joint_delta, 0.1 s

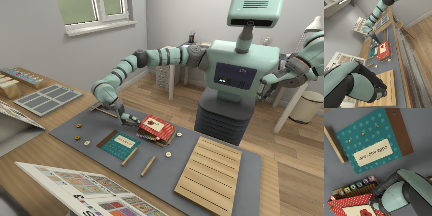R joints 86 71 -79 62 -79 107 -137, 568 -301 880, -31 91 -29, 7 -28 -96, 2, tips 13 31 104, 18 44 106, 1 46 104. L joints -4 134 47 127 148 -50 12, 384 126 1053, 0 0 -100, -54 84 0, 0, tips 12 -34 104, 18 -42 105, 4 -41 105. Torso joints 151. Base. Camera 979 37 1345, -72 -38 -58, -48 88 2

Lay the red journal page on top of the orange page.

R513509490493483517490528t500487501i500518499m501513501 Lt501496499i500503499m500501500 B500500500
